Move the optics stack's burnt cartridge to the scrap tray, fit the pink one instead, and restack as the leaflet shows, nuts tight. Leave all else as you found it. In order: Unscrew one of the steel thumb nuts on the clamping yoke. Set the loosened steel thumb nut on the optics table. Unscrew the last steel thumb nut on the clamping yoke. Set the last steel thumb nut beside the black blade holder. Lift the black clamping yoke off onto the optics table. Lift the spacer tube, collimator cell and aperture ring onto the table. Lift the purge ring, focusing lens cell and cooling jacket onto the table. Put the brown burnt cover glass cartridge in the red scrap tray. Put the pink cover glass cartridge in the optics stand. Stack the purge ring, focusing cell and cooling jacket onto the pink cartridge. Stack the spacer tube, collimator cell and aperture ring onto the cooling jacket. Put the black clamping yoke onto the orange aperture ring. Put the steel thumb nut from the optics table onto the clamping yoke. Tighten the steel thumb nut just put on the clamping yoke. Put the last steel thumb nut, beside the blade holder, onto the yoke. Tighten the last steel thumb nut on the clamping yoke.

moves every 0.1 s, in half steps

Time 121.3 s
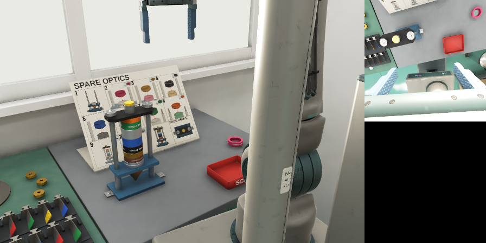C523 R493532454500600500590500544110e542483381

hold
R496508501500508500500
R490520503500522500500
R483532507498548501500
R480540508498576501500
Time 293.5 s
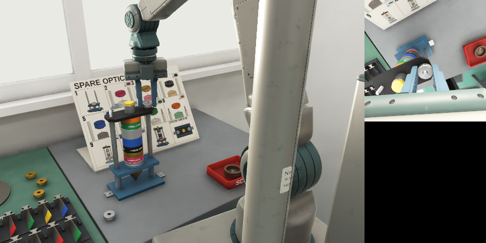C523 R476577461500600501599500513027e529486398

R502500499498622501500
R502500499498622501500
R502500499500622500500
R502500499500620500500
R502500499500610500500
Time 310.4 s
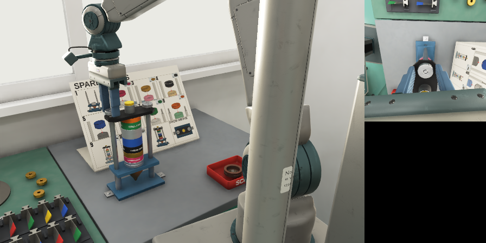C523 R454576445500600500426500568039e528489408

R501500502500384500500
R500500500501394502500
R500500500501416502461
R500500500500456500500
R500500500500486500500
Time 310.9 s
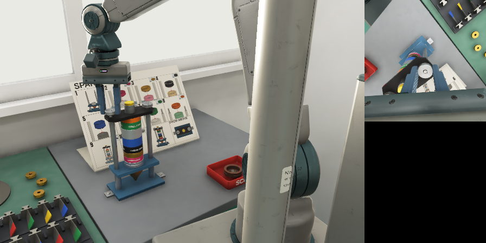C523 R454576446500600500400500504027e530490412

hold
R502500499500516500500
R502500499500550500500
R502500499499584498500
R502502499499608498500
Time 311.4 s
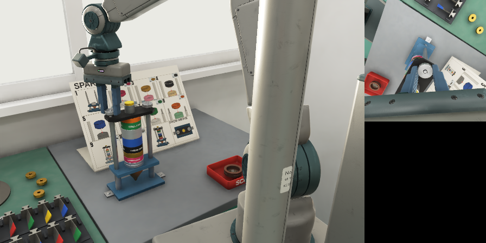C523 R454576445500600500410500545027e529490410

R502502499499618498500
R502502499499620498500
R500502500499622498500
R500502500499622498500
R500502500498622499500
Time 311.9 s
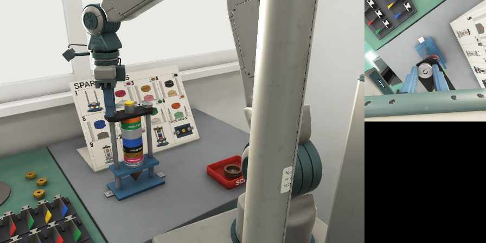C523 R454576445500600501500499600027e527488405

R500502500498622499500
R501502502498622499500
R501502502500622500500
R501502502500622500500
R501502502500622500500e497500497
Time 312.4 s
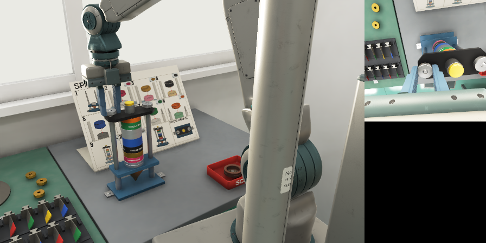C523 R454576445500600500590500544027e525488402

R501502502500622500500
R501502502500620500500
R501502502500620500500
R502502501498622501500
R502502501498622499500
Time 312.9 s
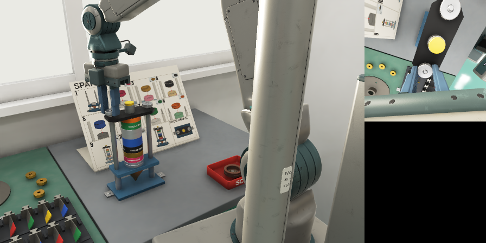C523 R454577445500600500580500439027e523488400

R502502501499622498500
R502502501499622498500
R502502501499622498500
R502502501499618498500
R502502501499606498500
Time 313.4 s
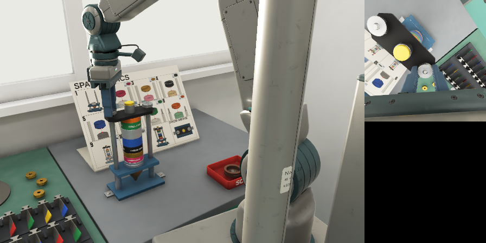C523 R454577445500600500483500401027e522488398

R504502501499584498500
R504502501499546498500
hold
hold
R500500500500500500500
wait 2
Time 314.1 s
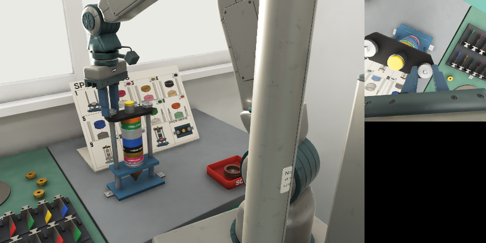C523 R454577445500600500455500411027e521488397

hold
R502500499500500500512
hold
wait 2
R498500501500498500500
R501500502500474500500
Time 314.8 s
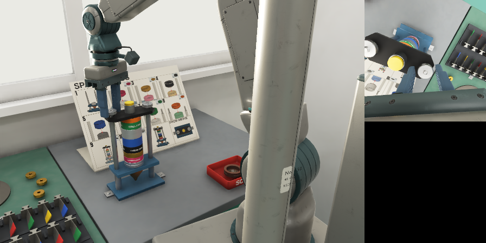C523 R454577445500600500455500411039e521488397

R502500501500438500500
R502500499500408500500
R502500499500390500500
R500502500500382500500
R500500500500378500500
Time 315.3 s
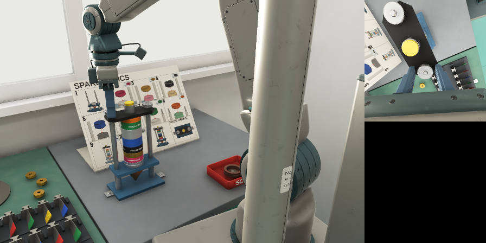C523 R454577445500600500535500406039e522488399

R500500500500378500500
R500500500500378500500
R500500500500378500500
R500500500500378500500
R500500500501378502500
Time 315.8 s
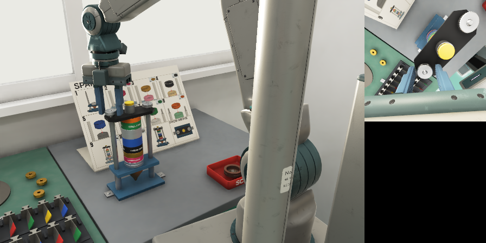C523 R454577445500600500600500491039e523488401

R500500500501378502500
R500500500500378500500
R500500500500380500500
R501500502500380500500
R502498501500378500500
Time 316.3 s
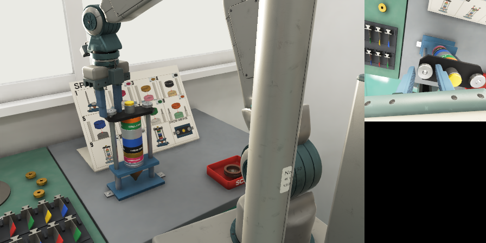C523 R454577445500600500553500585039e525488403

R500498500500378500500
R500500500501378502500
R500500500501378502500e512502517
R502500499502378499500
R500500500502380499500
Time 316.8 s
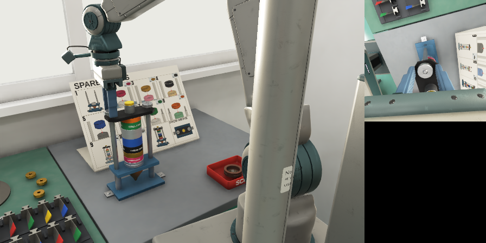C523 R454577446500600500447500585039e527489407

R500500500500380500500
R500500500500386500500
R500500500501396502461
R500500500501428502500
R500500500500468500500
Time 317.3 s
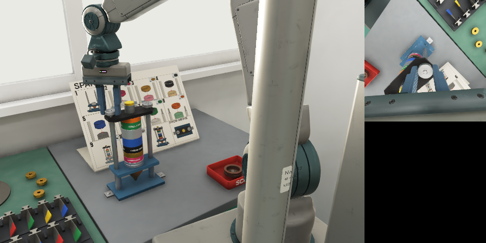C523 R454577445500600500400500507027e529490410

R502500499
hold
R502500499500524500500
R502500499500560500500
R502500499499592498500
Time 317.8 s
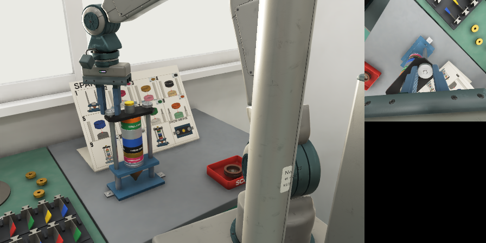C523 R454577445500600500403500523027e529489410

R502500499499612498500
R502500499500620500500
R502500499498622499500
R500500500498622499500
R500500500499622498500
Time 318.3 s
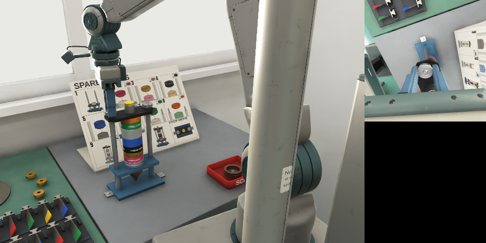C523 R454577445500600500473500596027e526488405

R501500502499622498500
R501500502498622501500
R501500502498622501500
R501500502498622501500
R501500502500620500500
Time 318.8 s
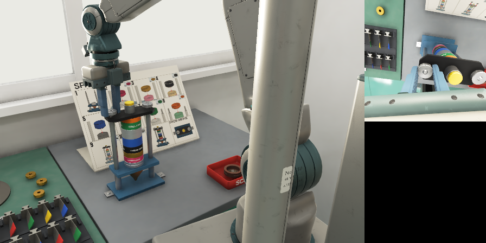C523 R454577445500600500575500566027e524488402

R501500502500620500500
R501500502500622500500
R502500501500622500500
R502500501500622500500
R502502501500622500500
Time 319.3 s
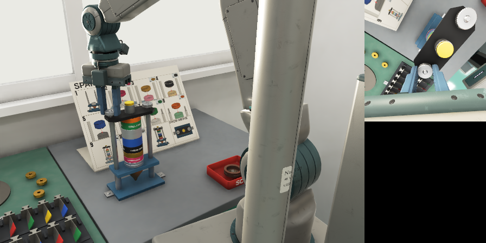C523 R454577445500600500593500463027e523488400

R502502501500622500500
R502502501498622499500
R502502501498622499500e498502501
R502502501499622498500
R502502501499614498500
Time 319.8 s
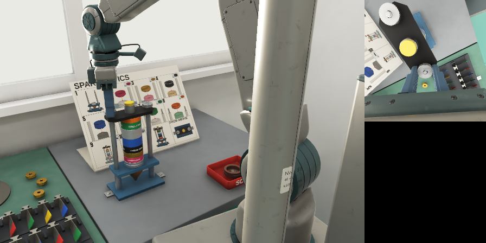C523 R454577445500600500507500400027e522488398

R502502501499602498500
R502500501500572500500
R502500501500534500500
hold
hold
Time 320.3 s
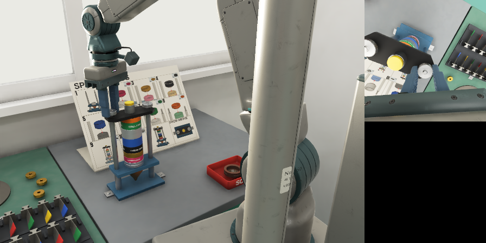C523 R454577445500600500455500410027e521488397

R502500501500498500512
hold
hold
hold
R499500498500492500500
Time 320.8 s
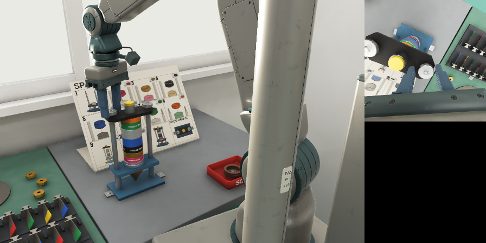C523 R454577446500600500456500410039e521488397

R500500500500458500500
R500500500500422500500
R500500500500398500500
R500500500500386500500
R500500500500378500500
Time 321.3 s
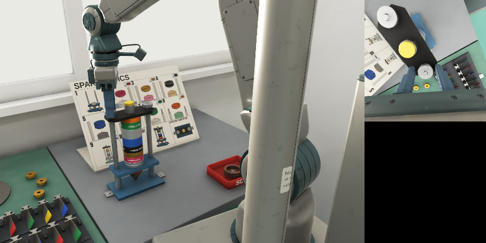C523 R454577445500600500524500403039e522488398

R500500500500378500500
R502500499500378500500
R502500499500378500500
R500500500500378500500
R500500500500378500500
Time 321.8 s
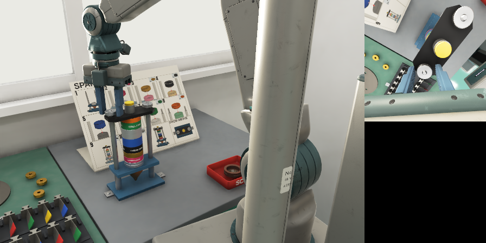C523 R454577445500600500598500480039e523488400

R500500500500378500500
R500500500500380500500
R500500500500380500500
R500500500500378500500
R501500502500378500500e511502515
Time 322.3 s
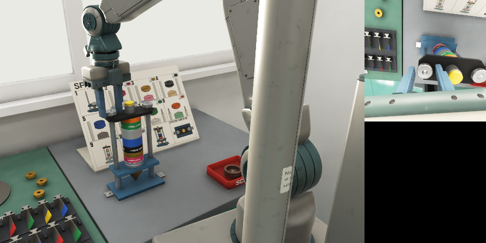C523 R454577445500600500562500579039e525488403

R501500502501378502500
R500498500501378502500
R499498498500378500500
R500500500500380500500
R501502502500380500500
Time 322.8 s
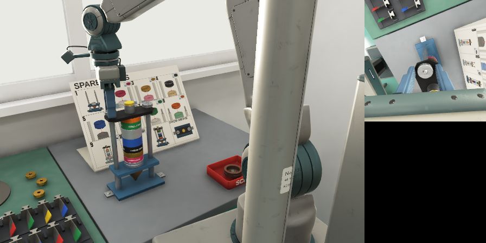C523 R454577446500600500457500590039e527489406

R502500499500378500500
R499498498501380502500
R500500500501392502500
R501500502500410500461
R500500500500448500500
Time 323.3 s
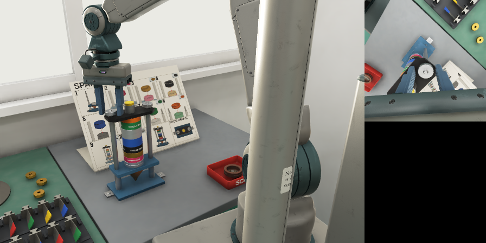C523 R454577446500600500401500512030e529490410

R500500500500482500500
hold
R502500499500510500500
R502500499500542500500
R502500499500578500500
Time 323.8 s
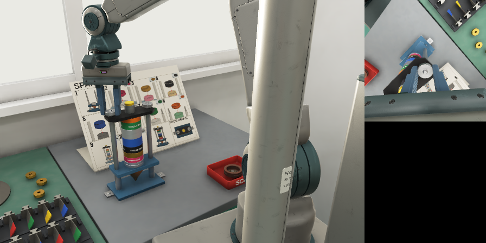C523 R454577446500600500401500516027e529490410

R502500499500604500500
R502500499499616498500
R500500500499620498500
R500500500499622498500
R500500500499622498500
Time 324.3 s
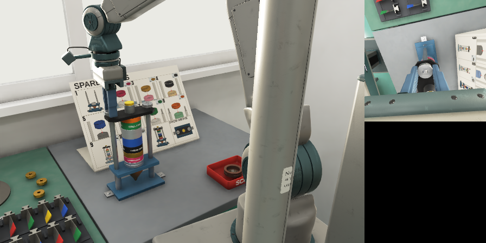C523 R454577445500600500463499593027e527489405

R500500500498622499500
R500500500498622501500
R501500502498622501500
R501500502498622501500
R501500502498622501500
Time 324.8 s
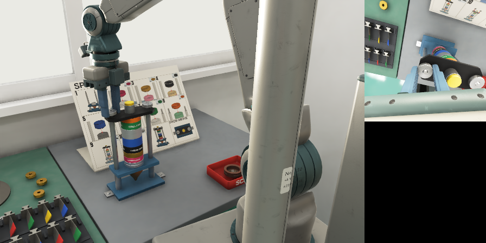C523 R454577445500600501567500574027e525488402

R501500502498622501500
R501500502498622501500
R501500502498622501500
R501500502498622501500
R502502501500622500500
